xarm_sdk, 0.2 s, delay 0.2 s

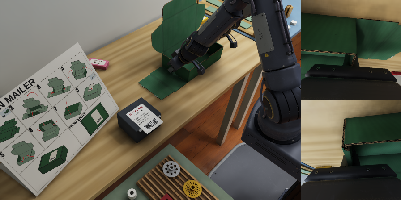R 548 -88 30, 48 0 -88, 0 100 0, 9. L 551 147 22, 52 0 -86, 0 100 0, 2. Base. Camera -30 830 808, 49 -46 -74, -69 -72 0
right.set_servo_cartesian([547.8, -88.1, 30.2, -179.7, 28.7, -179.9])
right.set_gripper_position(68)
left.set_servo_cartesian([551.0, 147.2, 21.8, -179.9, 31.2, -179.8])
left.set_gripper_position(18)
base.move(0.0, 0.0, 0.0)

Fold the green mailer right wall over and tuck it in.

right.set_servo_cartesian([547.6, -87.9, 11.9, -180.0, 29.9, -180.7])
right.set_gripper_position(65)
left.set_servo_cartesian([551.1, 148.2, 19.1, -179.9, 31.2, -179.7])
left.set_gripper_position(1)
